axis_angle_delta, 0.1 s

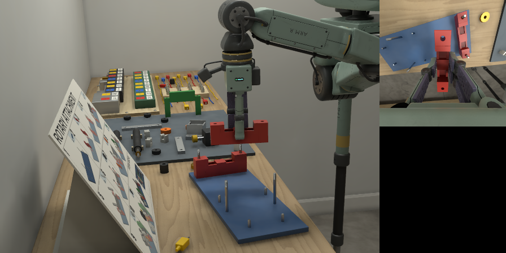R 653 300 141, 0 -1 -100, -28 -96 1, 24. Base. Camera 1058 1336 483, -26 -92 -29, -96 29 -5

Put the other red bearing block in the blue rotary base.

position: 1.4 4.9 0.3; rotation: 0.07 -0.06 1.00 7.5; gripper: 1.5
